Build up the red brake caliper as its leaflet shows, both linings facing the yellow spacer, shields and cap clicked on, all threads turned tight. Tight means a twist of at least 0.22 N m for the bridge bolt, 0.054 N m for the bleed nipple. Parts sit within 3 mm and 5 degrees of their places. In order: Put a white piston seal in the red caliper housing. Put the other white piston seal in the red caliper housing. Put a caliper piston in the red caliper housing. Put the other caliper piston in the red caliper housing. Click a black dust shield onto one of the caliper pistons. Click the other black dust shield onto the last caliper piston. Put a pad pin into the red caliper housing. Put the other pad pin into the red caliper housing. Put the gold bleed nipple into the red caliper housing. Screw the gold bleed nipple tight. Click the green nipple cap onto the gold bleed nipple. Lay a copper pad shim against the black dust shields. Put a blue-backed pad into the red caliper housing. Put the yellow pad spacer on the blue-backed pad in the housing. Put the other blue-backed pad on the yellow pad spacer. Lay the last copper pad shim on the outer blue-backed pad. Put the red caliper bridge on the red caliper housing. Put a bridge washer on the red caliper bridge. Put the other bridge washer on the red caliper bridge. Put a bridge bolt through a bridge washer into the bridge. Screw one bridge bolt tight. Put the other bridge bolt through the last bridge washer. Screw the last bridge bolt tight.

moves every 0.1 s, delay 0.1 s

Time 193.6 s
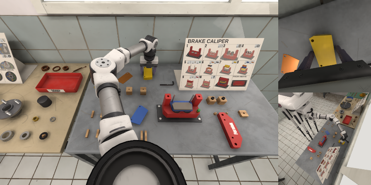C552 R516647408499600500600501496073e469575333 E497552

hold
hold
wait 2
R500494500
R500486500
R501474499
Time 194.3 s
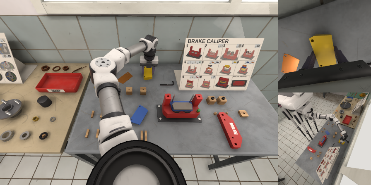C552 R516646408499600500600501496057e469575333 E497552

R502465496500502499500
R509459483500510500500
R516457468500519500500
R523459454500527500500
R526463447499533500500
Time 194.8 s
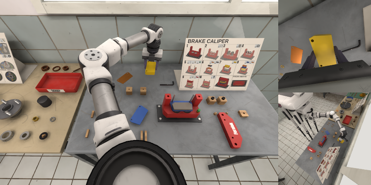C552 R520627399499600501598501479057e464565331 E497552

R529467442499538500500
R530470441499541500500
R530474439499543500500
R531478438498543500500e497494497
R532483437499542500500
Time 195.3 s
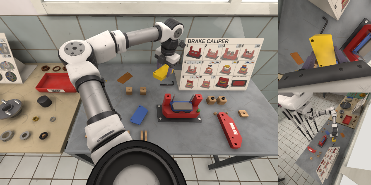C552 R535612370500600501562501422057e457555325 E497552

R532488436499540500500
R532492435499536500500
R532496437499530500500
R526504448499520500500
R519510463499511500500
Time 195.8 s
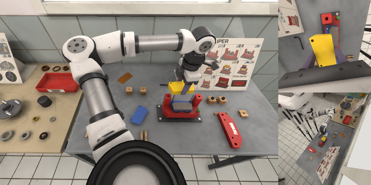C552 R550607339500600501505501400057e460553327 E497552

R510508481
R504503493499502499500
hold
R500500500
hold
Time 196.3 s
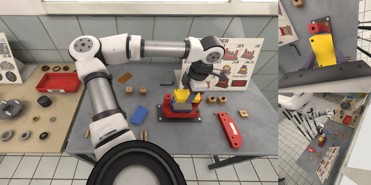C552 R554610331500600500499500400057e464554328 E497552

hold
hold
R501501500
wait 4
R499501500
R499503500
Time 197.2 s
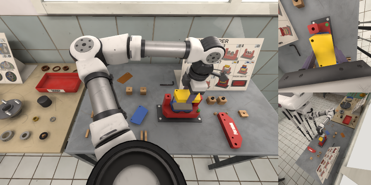C552 R554610331500600500499500400057e464554329 E497552

R499505500
R500505500
R500505500
R500505499
R500505499
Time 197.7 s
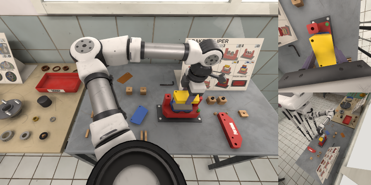C552 R554613332500600500499500400057e464555329 E497552

R500504500
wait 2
R500500500
hold
R500501500
R500507500
R500515500500500501500
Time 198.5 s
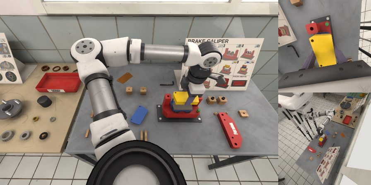C552 R554614331500600500499500400057e464556329 E497552

R500519500
R500520500
R500518500
R500516500501500500512
R500510500
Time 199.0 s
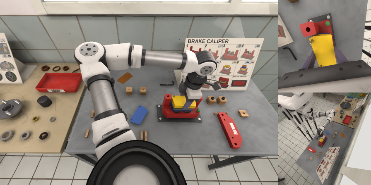C552 R554623331499600500499500400057e464560330 E497552

R500504499500500500500
hold
hold
hold
R500498500
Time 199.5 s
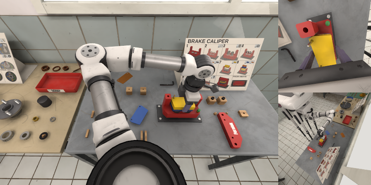C552 R554626331499600501499500400069e464561330 E497552

R500492501
R500485501
R500478500
R499474499500499500505
R495470500500497500500
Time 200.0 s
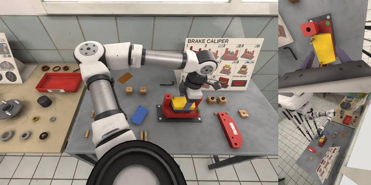C552 R554620331499600500499500400069e464558330 E497552

R488471500500494500500
R471480498500487500500e472493484
R455492496500479500500
R442506495500470500500
R438517495500463500500
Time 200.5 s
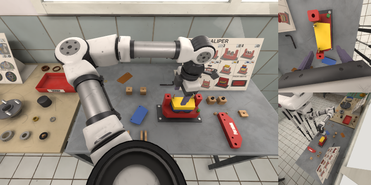C552 R546609331499600501512501401074e454553323 E497552

R438528495499459500500
R442535495500459500500
R446541495500463500500
R450544496500468500500
R461542497500478500500
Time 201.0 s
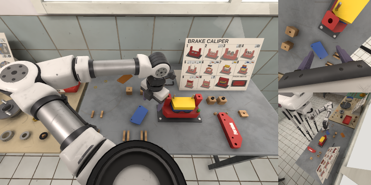C552 R513624328500600501575501434074e428557300 E497552

R474535498500488500500e485519479
R487520499
R495507500
hold
hold
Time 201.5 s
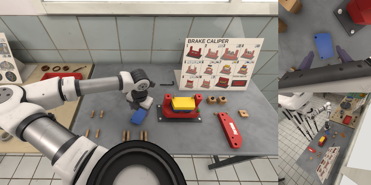C552 R501638327500600500587500451074e420564290 E497552

R500511499
R500522499
R500526499
R500521500
R500512500
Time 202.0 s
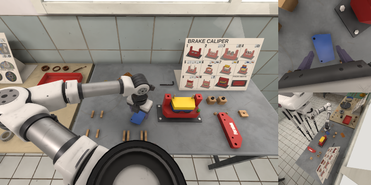C552 R501644327500600500587500451074e420568291 E497552

hold
R500500500
R500500500500500501473
hold
hold
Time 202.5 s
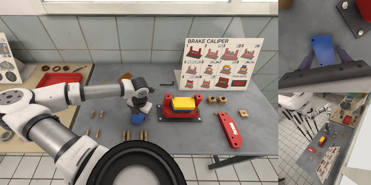C552 R501648327500600500587500451074e421569292 E497552

hold
hold
hold
hold
hold
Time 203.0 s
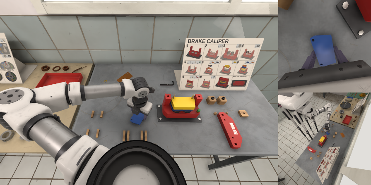C552 R501648327499600500587501451058e421569292 E497552

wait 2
R500494500
R500487500
R500474500
R501461500
R503448500500503500500
R508440501500508499500
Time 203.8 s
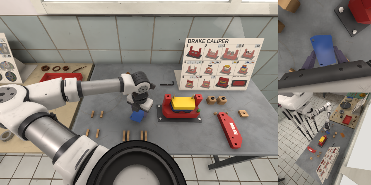C552 R501641327499600500587501451058e421564290 E497552

R519441502500517500500e511477511
R532447503500526500500
R547457504500534500500
R556466505500537500500
R562478505500538500500
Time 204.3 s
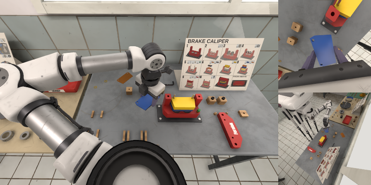C552 R513611328500600501565501424058e428552299 E497552

R564489505500538500500
R565500505499535500500
R562509505500529500500
R549516504500519499500
R533519503500510499500
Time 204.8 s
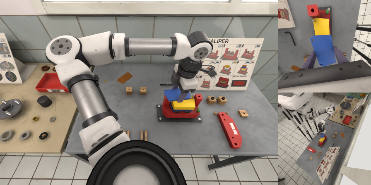C552 R545607330499600500509500400058e456551324 E497552

R515513502500504499500
R505505501
hold
hold
hold
hold
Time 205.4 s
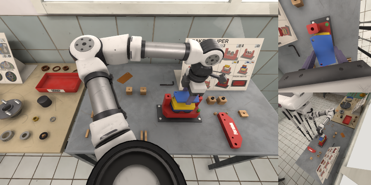C552 R554612331500600500499500400058e464554329 E497552

R499499500
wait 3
R499500500
R499502500
R499504500
R500504500
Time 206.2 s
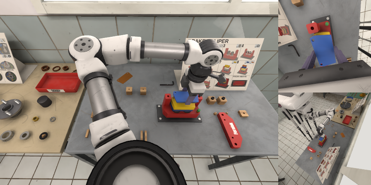C552 R554613331500600500499500400058e464554328 E497552

R500504500
R500504500
R500504500
R500504500
R500503499
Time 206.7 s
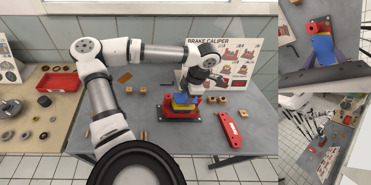C552 R554615331500600500499500400058e464555329 E497552

hold
R500499500
hold
hold
R500506500
R500512500500500500511
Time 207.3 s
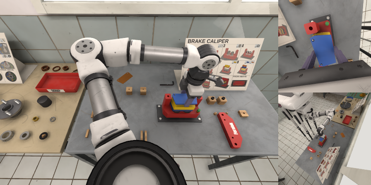C552 R554616331500600500499500400058e464556329 E497552

R500510500
R500504500
hold
R500499499
R500492500
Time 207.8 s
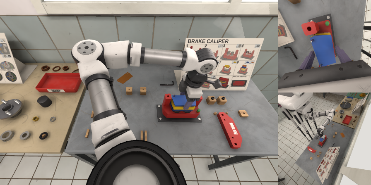C552 R554620332500600500499500400069e464557329 E497552

R499485500
R498478502500499500500
R494475506500496500513
R480480518500488500500
R465488530500478500500
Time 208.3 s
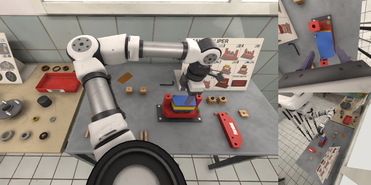C552 R552611333500600500503500400069e463553328 E497552

R454496541500467500500e466499480
R451500544500460500500e469500480
R450504545500454501500e472501481
R451506544500451501500e477498482
R453508542501450500500
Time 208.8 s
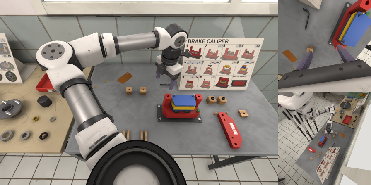C552 R529610354500600500564500423082e447552318 E497552

R454510540501451500500
R455513539501451500500
R456516539500450500500
R456519540500450500500
R455522540500451501500
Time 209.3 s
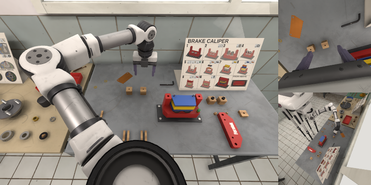C552 R505616374500600500600500500082e440552313 E497552

R454525541501453501500
R454527541501456501500
R456531540501462500500
R460535535501470500500
R472536525501483500500
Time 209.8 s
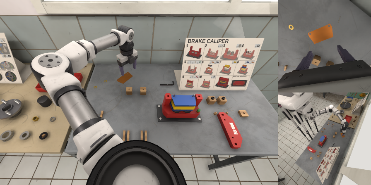C552 R482630395500600500572500570082e441559315 E497552

R486532514
R496520505
hold
R500500500
R500500500
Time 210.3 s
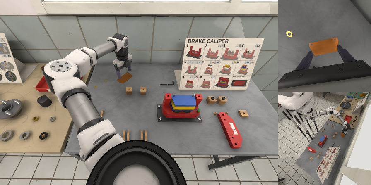C552 R477640400500600500565500576082e443566318 E497552

R500502500
R501511499
R501520498500501500500
R501523499
R499519498
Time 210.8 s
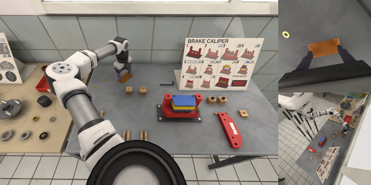C552 R477646399500600501565500576082e442568318 E497552

R492510492500502500500
R484505483500505500500
R474505473500508500500
R467505466500511500500
R462505462499512500500
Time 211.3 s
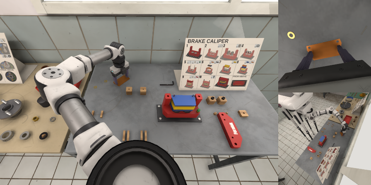C552 R470648392500600501571500570081e437569313 E497552

R461505461499513500500e468500460
R460505463499514500500
R459505465499516500500
R458505468499517500500
R458505472500518500500
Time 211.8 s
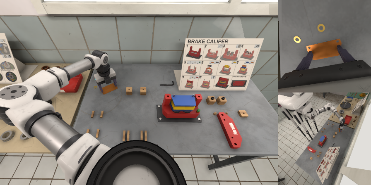C552 R453649376500600501585500553082e422568294 E497552

R458505477500520500500
R457505481499521500500
R456505485499522500500
R456505488499523500500
R463505491500520500500
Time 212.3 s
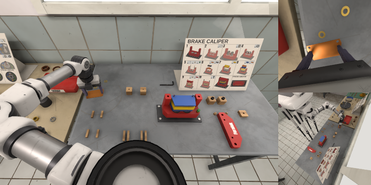C552 R430649365500600501599500517082e415567280 E497552

R472504494500514500500
R484500497500508500500
R492495499499505501488
R495492500500510502500
R495492500500518503500
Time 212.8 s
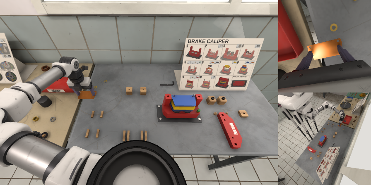C552 R420647363499600500600501497082e414567275 E497552

R494494499499530505500
R494494500498539506500
R494494500497544507500
R494494500496546507500
R494495500494546507500
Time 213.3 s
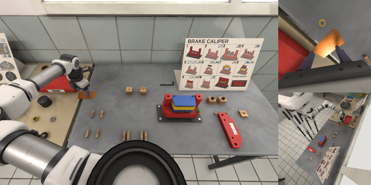C552 R417644363490599501580508440070e414564275 E497552

R494495500493545507500
R494494501492544507500
R493493501492542507500
R494494500493534506500
R496496499495523504500
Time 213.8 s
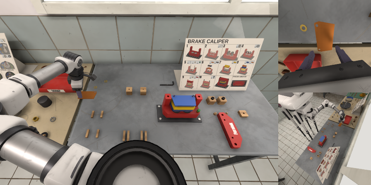C552 R414641363478598500514504401070e415560277 E497552

R498498500497512502500
hold
hold
hold
R501510500
R502520500500499499500
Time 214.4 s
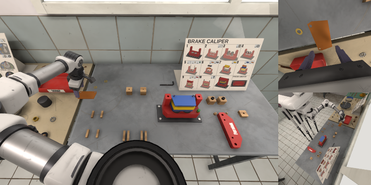C552 R413640363475597500499500400070e416558277 E497552

R502523500
R501518500
R501510500
hold
R500500500
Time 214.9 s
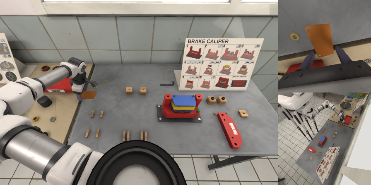C552 R414649363476597500500500400070e415563279 E497552

R500500500500500500477
hold
hold
hold
hold
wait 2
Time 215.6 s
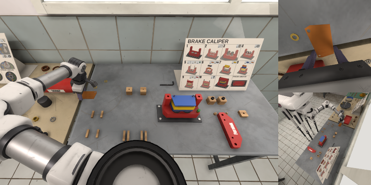C552 R414649363476597500500500400057e415563279 E497552

hold
R500495500
R500488500
R502479499
R507473498
R524470495e502483496
R541470491e503482497
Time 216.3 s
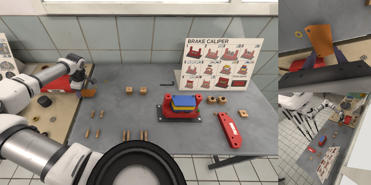C552 R415642362476597500500500400057e416559277 E497552

R555472488
R559474486
R563476486
R563477486
R564478485e507496514
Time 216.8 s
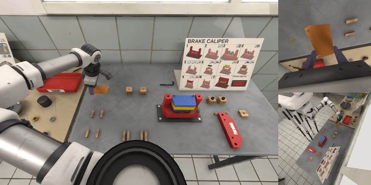C552 R441627357476597501500501400057e418548277 E497552

R564479485e506504518
R564480486
R565481486
R566483485
R566485485e522499536
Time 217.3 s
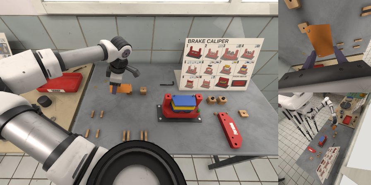C552 R470618350476597501500500400057e424545287 E497552

R565487485e524509541
R566489485
R566491485
R566492485
R566493485
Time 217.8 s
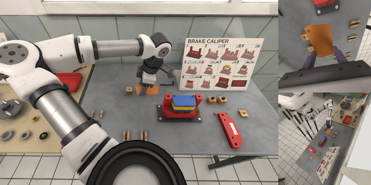C552 R506610341475597501500500400057e438544307 E497552

R566494485
R566496485
R563498486
R551504488
R536508492
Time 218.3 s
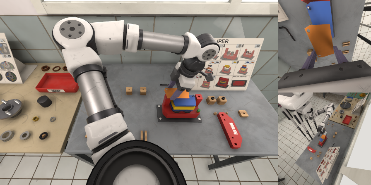C552 R540608334475597500500500400057e465540324 E497552

R518507496
R506503498
hold
R500500500
hold
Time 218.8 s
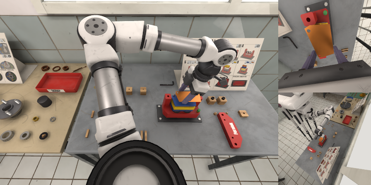C552 R549610331476597500500500400057e474541328 E497552

R498502501
R496503500
R495504500
R496504500
R496504500
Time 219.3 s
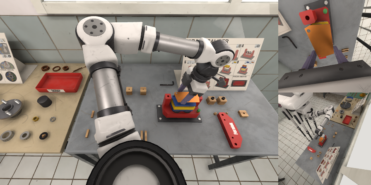C552 R548612332476597500500500400057e473542328 E497552

R497504499500501500500
R498505499
R499506500
R499506500
R500505500
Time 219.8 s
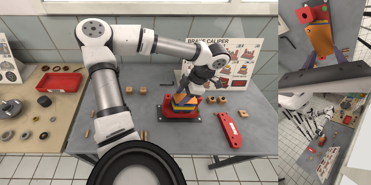C552 R547614332476597501499500400057e472543328 E497552

R500503500
hold
hold
hold
R500503500
R501506499499500500512
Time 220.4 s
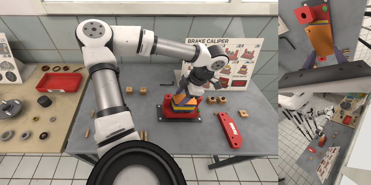C552 R547615332476597501499500400057e472543328 E497552

hold
hold
hold
hold
hold
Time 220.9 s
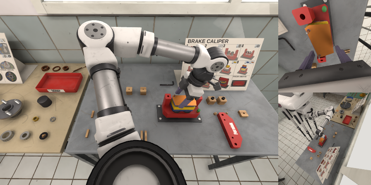C552 R547617331476597500499500400069e472544329 E497552

R499499500
R499492500
R501483500501499500505
R508479498501497500500
R518480494502492499500e514493502
R536488487504482497500e528507511
